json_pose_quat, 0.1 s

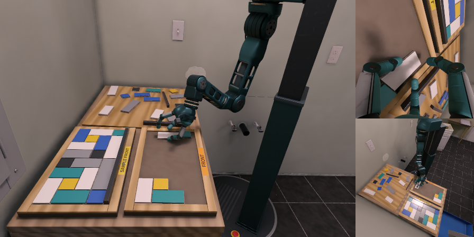R 293 361 56, 59 23 -77, 78 -43 46, 62, tips 0 -40 153, 33 19 152, -34 20 153. Base. Camera -156 1027 565, 45 -75 -49, -84 -54 6
{"arm": {"position": [0.293, 0.361, 0.056], "rotation": [0.076, 0.779, 0.529, 0.327], "gripper": 0.062, "thumb": [0.000, -0.040, 0.153], "index": [0.033, 0.019, 0.152], "middle": [-0.034, 0.020, 0.153]}, "base": [0.000, 0.000, 0.000]}

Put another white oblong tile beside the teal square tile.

{"arm": {"position": [0.299, 0.352, 0.056], "rotation": [0.076, 0.779, 0.529, 0.326], "index": [0.033, 0.020, 0.152], "middle": [-0.034, 0.020, 0.152]}}
